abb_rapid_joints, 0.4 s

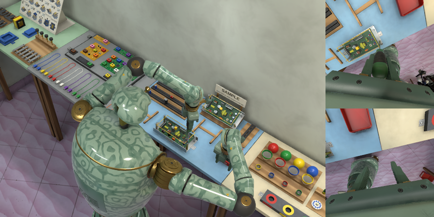R joints 77 77 -60 128 -132 123 -173, 384 -341 170, 1 0 -100, 0 -100 0, 58. L joints 128 -7 -110 81 149 -88 63, 440 -94 220, -1 0 -100, -65 -76 1, 29. Torso joints 278. Base. Camera -539 -696 1602, 52 41 -75, 64 -77 2
T_ROB_R: MoveAbsJ [76.7,76.6,-59.7,127.7,-132.0,122.5,-172.7], vmax, fine, tool0;
T_ROB_R: g_MoveTo 57.7;
T_ROB_L: MoveAbsJ [128.1,-7.0,-110.0,80.5,148.9,-88.1,62.9], vmax, fine, tool0;
T_ROB_L: g_MoveTo 28.9;
Set_torso [277.6];
Set_base [0.0,0.0,0.0];

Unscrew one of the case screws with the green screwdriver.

T_ROB_R: MoveAbsJ [76.7,76.6,-59.7,127.7,-132.0,122.4,-172.7], vmax, fine, tool0;
T_ROB_L: MoveAbsJ [128.3,-7.3,-110.4,80.6,148.6,-87.5,117.7], vmax, fine, tool0;
T_ROB_L: g_MoveTo 19.1;
Set_base [0.0,0.1,0.0];
